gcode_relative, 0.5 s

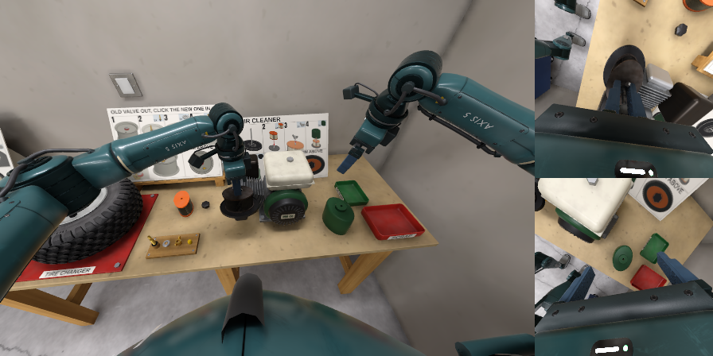R 486 -266 322, 32 6 -94, 73 -65 21, 110. L 485 48 219, 1 0 -100, 98 20 1, 13. Base. Head -5 42. Camera 112 -7 591, 74 -7 -67, -9 -100 0

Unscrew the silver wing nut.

T1 G91 G1 X-0.2 Y0.8 Z3.2 A-0.4 B-0.3 C0.7 S110.0
T2 G91 G1 X0.0 Y0.0 Z0.0 A0.1 B0.0 C-0.3 S42.0
